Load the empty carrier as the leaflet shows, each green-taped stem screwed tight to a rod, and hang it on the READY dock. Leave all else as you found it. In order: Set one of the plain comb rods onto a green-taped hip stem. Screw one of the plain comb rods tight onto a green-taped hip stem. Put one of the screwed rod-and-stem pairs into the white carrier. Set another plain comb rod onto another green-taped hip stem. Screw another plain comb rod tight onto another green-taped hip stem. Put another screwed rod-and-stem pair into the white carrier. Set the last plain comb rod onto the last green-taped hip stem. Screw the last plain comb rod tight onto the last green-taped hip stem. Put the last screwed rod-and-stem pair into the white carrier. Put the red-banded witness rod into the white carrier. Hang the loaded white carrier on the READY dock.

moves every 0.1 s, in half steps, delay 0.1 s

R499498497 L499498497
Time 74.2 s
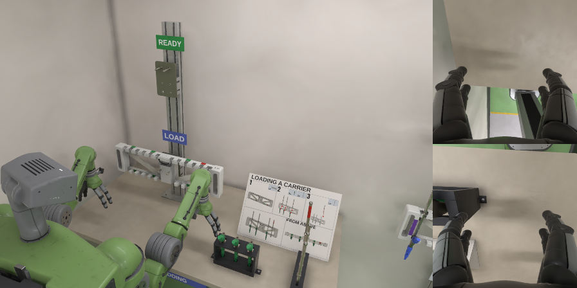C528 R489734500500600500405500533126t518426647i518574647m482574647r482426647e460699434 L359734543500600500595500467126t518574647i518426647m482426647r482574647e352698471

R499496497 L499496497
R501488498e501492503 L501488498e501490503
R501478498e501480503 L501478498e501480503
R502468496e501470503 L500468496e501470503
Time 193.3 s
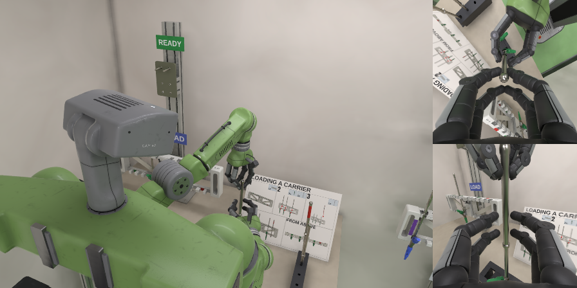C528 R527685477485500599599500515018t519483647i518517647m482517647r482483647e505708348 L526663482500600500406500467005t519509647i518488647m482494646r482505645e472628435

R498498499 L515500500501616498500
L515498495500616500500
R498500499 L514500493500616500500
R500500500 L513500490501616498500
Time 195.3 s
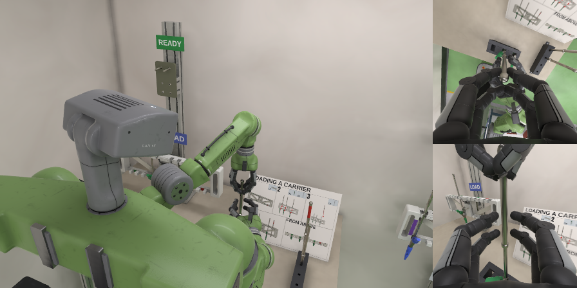C528 R528685478485500599599500515018t519483647i518517647m482517647r482483647e505708349 L528663474500600500600500493005t519509647i518488647m482494646r482505645e471629430

hold
Rt500503500i500497500m500497500r500503500
Rt500505500i500495500m500495500r500505500
Rt500505500m500495500r500505500
Rt500505500i500495500m500494500r500505500
Rt500501500i500495500m500494500r500505500
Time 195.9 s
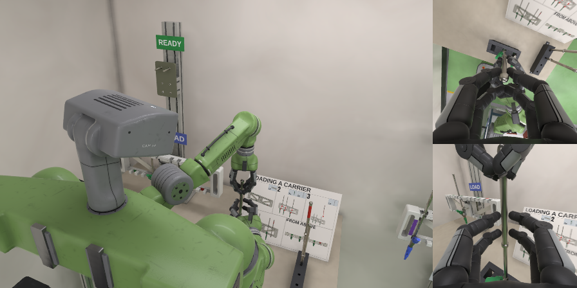C528 R528685478485500599599500515010t519487647i518513647m482513647r482487647e505708349 L528663474500600500600500493005t519509647i518488647m482494646r482505645e471629430

Ri500495500m500499500r500500499
Rt500505498i500495498m500494497r500506497
Rt500511496i500488495m500487494r500514494
R496498498t500515493i500482490m500480490r500521490
Rt500515493i500481490r500521490
hold
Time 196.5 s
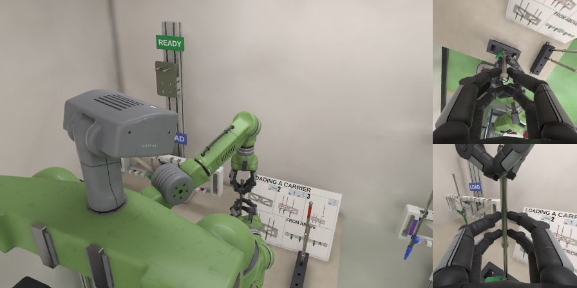C528 R528685478485500599599500515005t519489646i518510646m482510646r482489646e505708349 L528663474500600500600500493005t519509647i518488647m482494646r482505645e471629430

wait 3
Lt500491496i501514494m500510495r500490495
Lt500497499i500505499m500504499r500497499
L496498498t500501500i500499500m500499500r500501500
Lt500501500r500501500
Lt500502500i500498500m500498500r500501500
Lt500502500i500498500m500498500r500502500
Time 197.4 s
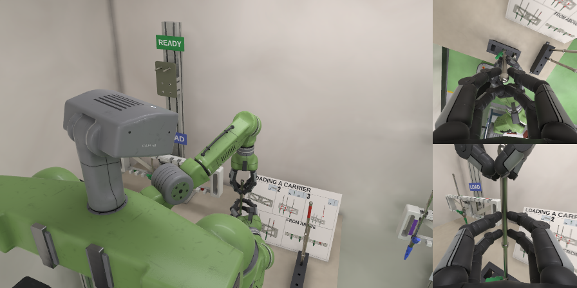C528 R528685478485500599599500515005t519489646i518510646m482510646r482489646e505708349 L528663475500600500600500493009t519511647i518486647m482493646r482507646e471629430

Lt500506500i500495500m500493500r500506500
R496500498 Lt500506499i500495499m500492500r500509500
Li500497499m500492500
Li500500499r500505501
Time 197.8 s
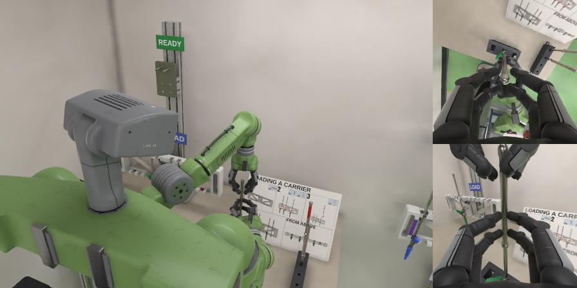C528 R528685478485500599599500515005t519489646i518511646m482510646r482489646e505708349 L528663474500600500600500493020t519517647i518482647m482485646r482515646e471629430

Li500501500
hold
L496500498500496500500r500501500
L501500498500470500500
L504498500500438500500
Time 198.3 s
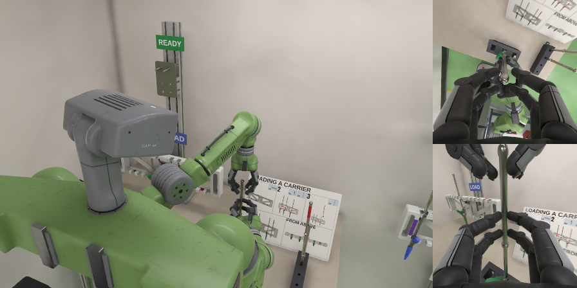C528 R528685478485500599599500515005t519489646i518511646m482510646r482489646e505708349 L528663474500600500600500496020t519518646i518482647m482483646r482517647e471628430

Rt500513494m500480490r500519491 L510498502500410500500
L513498505500394500500e512484507
L512498507500388500500e513494510
L509498510501386498500e511496511
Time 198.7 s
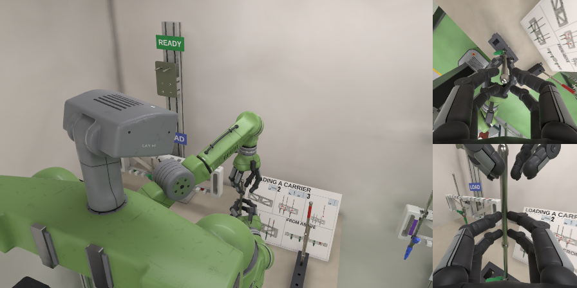C528 R528685477485500599599500515005t519489646i518511646m482510646r482489646e505707349 L531663476499600500580501560019t519518646i518482647m482483646r482518647e473625431

L505500513501386498500e508496512
Re502510505 L500498515501386498500e507494514
L496498516500384500500e505494513
L494498515500384500500e504496512
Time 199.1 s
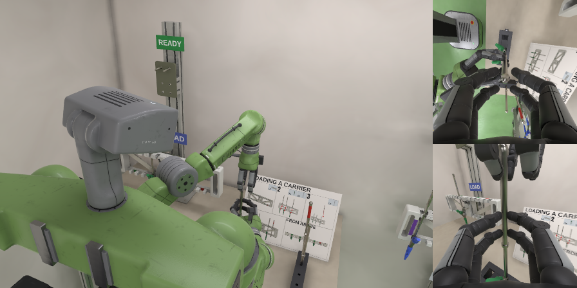C528 R528685478485500599599500515005t519489646i518510646m482510646r482489646e505708349 L533663479500600500509500600019t519518646i518482647m482483646r482518647e475623433

L491496516500384500500e500500511
Re502504505 L488500514500386500500e498500510
L485500511500386500500e494498508
Re501502503 L482498508500386500500e491504505
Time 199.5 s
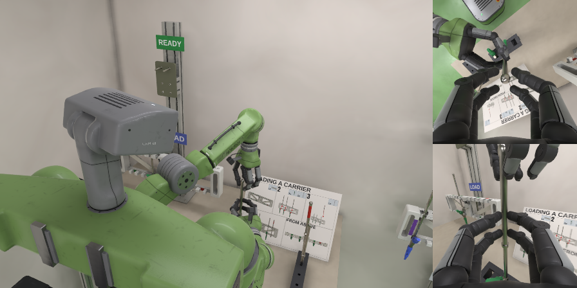C528 R528685478485500599599500515005t519489646i518510646m482510646r482489646e505708349 L532663482500600500439500579019t519518646i518482647m482483646r482518647e474623435

L481496505503386499500e490506502
Re501500503 L480500502500384500500e489508500
Re501498503 L477500497500384500500e489508500
Re501496503 L478498495500386500500e488506497
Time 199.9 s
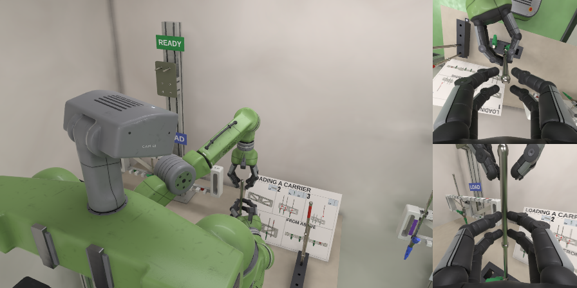C528 R528685478485500599599500515005t519489646i518510646m482510646r482489646e505708349 L528663483500600500400500496019t519518646i518482647m482483646r482518647e472624435

Re501496503 L480500490500386500500e489506495
L484500487500384500500e490506494
Re501500503 L485500485500384500500e492506492
Re501498503 L487498484500386500500e492506492
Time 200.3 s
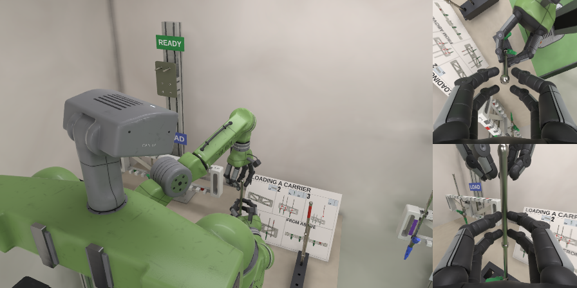C528 R528685478485500599599500515005t519489646i518510646m482510646r482489646e505708349 L525663482500600500437500422019t519518646i518482647m482483646r482518647e469626433

L492498482498386499500e495502491
Re501498503 L495500481498384499500e499504493
L499498480500384500500e501502492
L503498482500388500500e501496492
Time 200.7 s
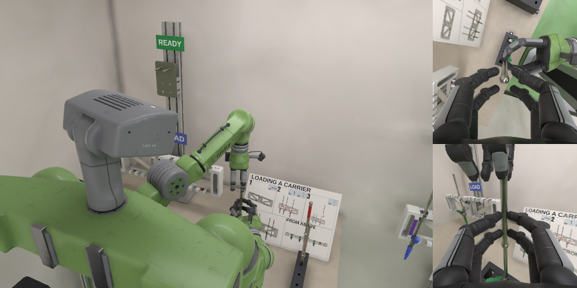C528 R528685478485500599599500515005t519489646i518510646m482510646r482489646e505707349 L524663478500600500517500401019t519518646i518482647m482483646r482518647e468627431

L504498484500402500500e502492494
L503500488500420500500e503496497
L500500494500454500500e504498500
Re502512505 L499500497500484500500e502498501
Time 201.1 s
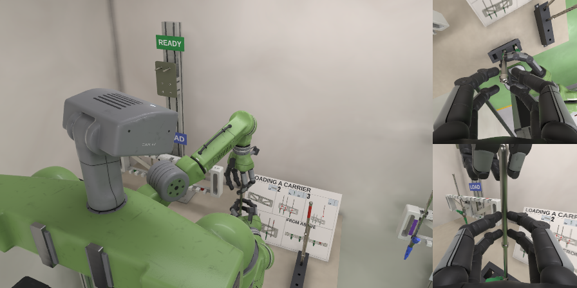C528 R528685477485500599599500515005t519489646i518511646m482510646r482489646e505707348 L525663476500600500570500429019t519518646i518482647m482483646r482518647e468626429

hold
L496498498
Lt500498500i500503500m500502500r500497500
Ri500481490r500518492 L494496498t500495500i500505500m500504500r500495500
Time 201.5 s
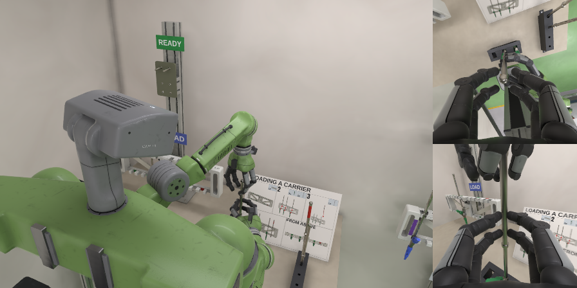C528 R528685478485500599599500515005t519489646i518510646m482510646r482489646e506708349 L525663476500600500575500434019t519518646i518482647m482483646r482518647e468625429

L495496496
Lt500495500i500505500m500504500r500495500
Lt500495500i500505500m500504500r500495500
Lt500495500i500500499m500504501r500495500
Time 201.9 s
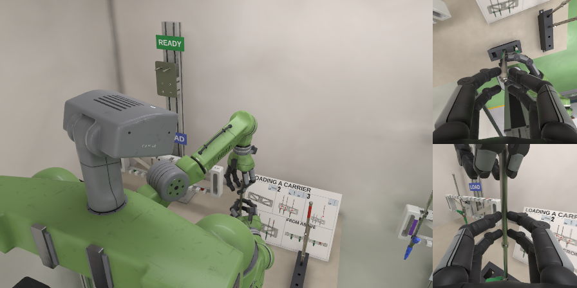C528 R528685477485500599599500515005t519489646i518510646m482510646r482489646e506708349 L525663475500600500575500434009t519512646i518487647m482487646r482512647e468625429

Rt500510495i500485493m500485493r500514494 Lt499500500i500500499m500504500r500495500
Rt500503499i500495498m500495498r500505499 Lt500501500m500504500r500495500
R498498499t500499500i500501500m500501500r500499500 Lm500505500r500495500
Rt500499500i500501500m500501500r500499500 Lm500505500r500497500
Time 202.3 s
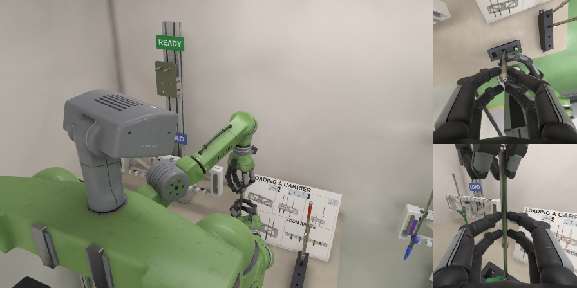C528 R528685478485500599599500515006t519489646i518511646m482511647r482488646e506708349 L525663475500600500575500434010t518511647i518486647m482491646r482507647e468625429

Rt500498500i500501500m500501500r500498500 Lt500497499i500503499m500503499r500497498
Rt500498500i500502500m500502500r500498500 Lt500493497i500509496m500508495r500491495
Rt500496500i500504500m500504500r500496500 Lt500489495i500515494m500514492r500485492
Lt500489495i500516493m500515492r500484491
Rm500504500 L494498498r500484492
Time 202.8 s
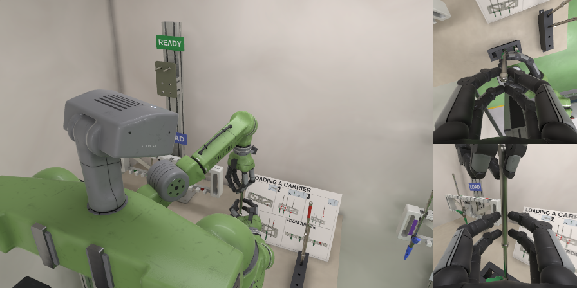C528 R528685478485500599599500515014t519484647i518515647m482515647r482485647e506708349 L525663475500600500575500434006t519510646i518488646m482494646r482505646e468625429

Ri500502500m500502500
hold
hold
L496498498500504500500
L495498502500530500500
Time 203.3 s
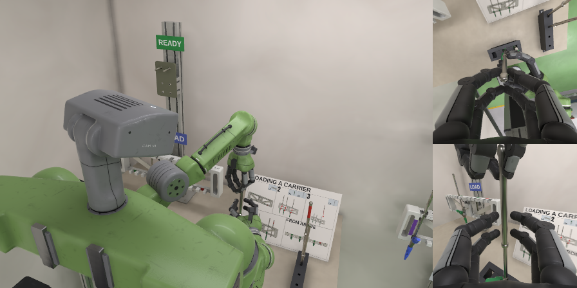C528 R528685478485500599599500515018t519483647i518517647m482517647r482483647e506708349 L525663475500600500575500434006t519509646i518488646m482494646r482504646e468625429

L491498505500560500500
L487498510500588500500
R496500498 L488498514500606500500
L491498516500614500500
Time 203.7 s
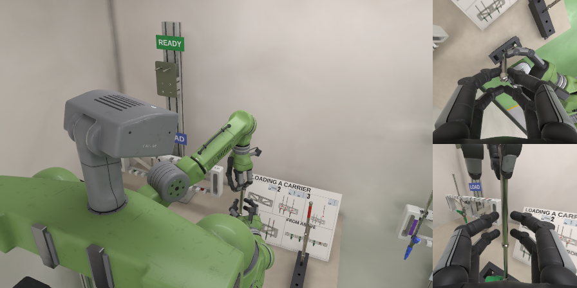C528 R528685478485500599599500515018t519483647i518517647m482517647r482483647e506708349 L524663477500600500534500406006t519510646i518488646m482494646r482504646e468628431

L496498516500616500500
L500498515500614500500
L503498514500614500500
L506498511501616498500
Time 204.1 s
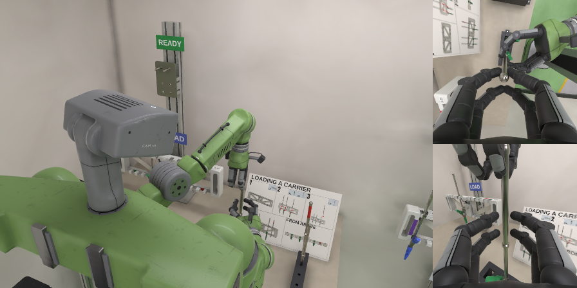C528 R528685478485500599599500515018t519483647i518517647m482517647r482483647e506708349 L524663480499600500462500407006t519509646i518488646m482494646r482504646e469628433

L509498510499616497500
L510498506500616500500
L512498503500616500500
L513498499501616498500
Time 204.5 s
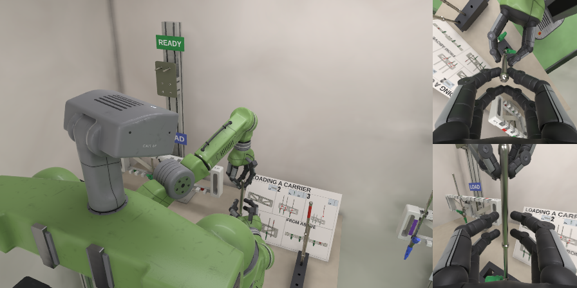C528 R528685478485500599599500515018t519483647i518517647m482517647r482483647e505708349 L527663483499600500403499477006t519509646i518488646m482494646r482504646e473628436

L513498495501616498500
L510498491500614500500
L509498489500616500500
L508498486501616498500
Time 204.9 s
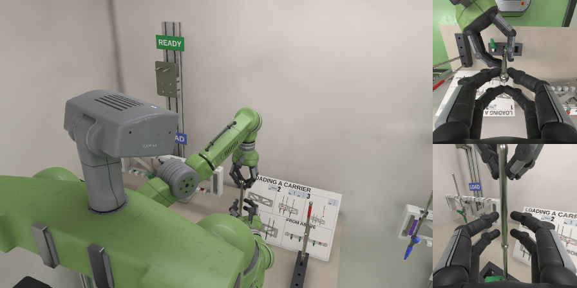C528 R528685478485500599599500515018t519483647i518517647m482517647r482483647e505708349 L530663483499600500418500558006t519509646i518488646m482494646r482504646e475628436

L505498483501616498500
L501498481500614500500
L497498481500614500500
L493498480500616500500
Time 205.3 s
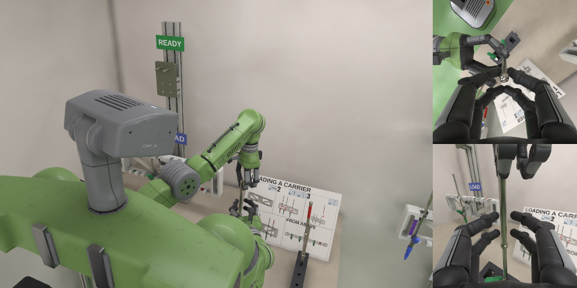C528 R528685478485500599599500515018t519483647i518517647m482517647r482483647e505708349 L532663480500600500479500598006t519509646i518488646m482494646r482504646e476628435

L491498481500616500500
L488498482500614500500
L483498484500616500500
L482498486500616500500
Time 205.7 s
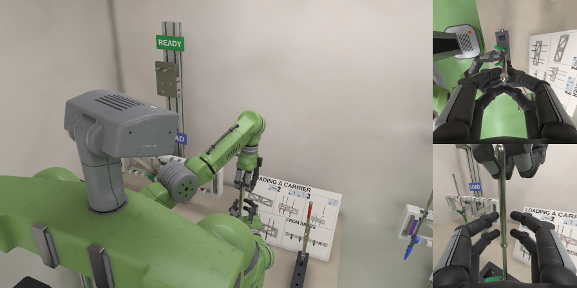C528 R528685478485500599599500515018t519483647i518517647m482517647r482483647e506708349 L531663476500600500568500573006t519509646i518488646m482494646r482504646e474629431

L480498490500612500500
R496498498 L481498494500598500500
L482498497500578500500
L488498497500546500500
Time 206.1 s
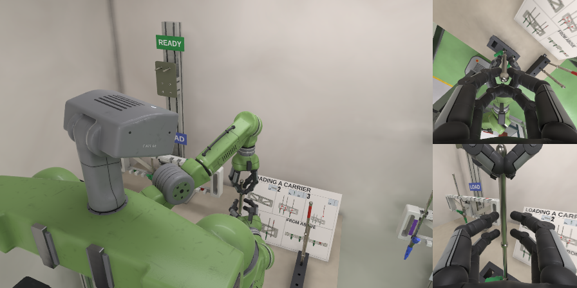C528 R528685478485500599599500515018t519483647i518517647m482517647r482483647e505708349 L528663475500600500600500506006t519509646i518488646m482494646r482504646e471629430

hold
hold
L496498498500500500500
hold
hold
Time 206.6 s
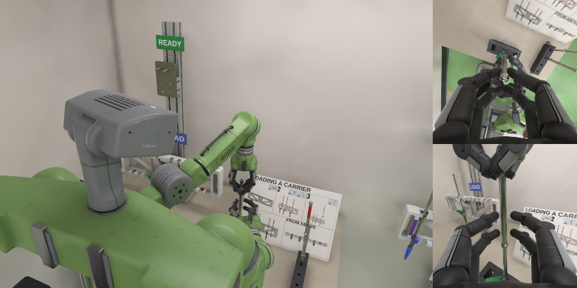C528 R528685478485500599599500515018t519483647i518517647m482517647r482483647e505708349 L528663474500600500600500493006t519509646i518488646m482494646r482504646e471629430

hold
R496498500
hold
hold
R496498498
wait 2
R496498498t500505500i500495500m500494500r500505500
hold
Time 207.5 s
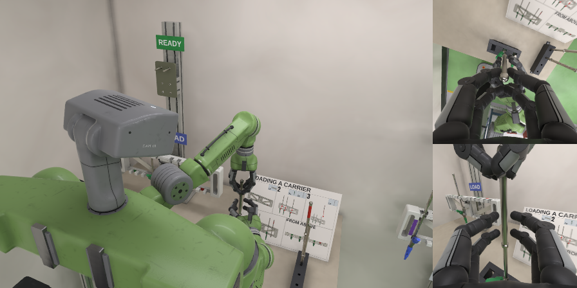C528 R528685478485500599599500515018t519483647i518517647m482517647r482483647e506708349 L528663474500600500600500493006t519509646i518488646m482494646r482504646e471629430

Rt500505500i500495500m500494500r500505500
R496498498t500505500i500495500m500494500r500506500
Rt499500500i500495500m500499500r500506500
Rt500502499i500498499m500497499r500502499 Lt500492497i500511496m500511495r500488495
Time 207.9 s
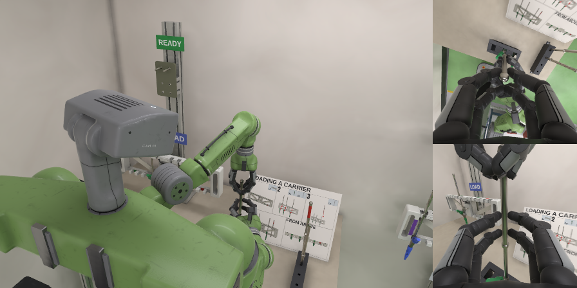C528 R528685478485500599599500515008t519488647i518512647m482512648r482488647e505708349 L528663475500600500600500493006t519509646i518488646m482494646r482504646e471629430

Rt500507497i500491496m500489495r500509496 Lt500497499i500504499m500504499r500496499
Rt500512495i500484493m500482492r500516492 Lt500501500i500499500m500499500r500501500
R496500498t500515493i500480490m500478489r500521489 Lt500501500i500499500m500499500
Rr500520490 Lt500502499i500498499m500498499r500502499
Lt500502500i500498500m500498500r500502500
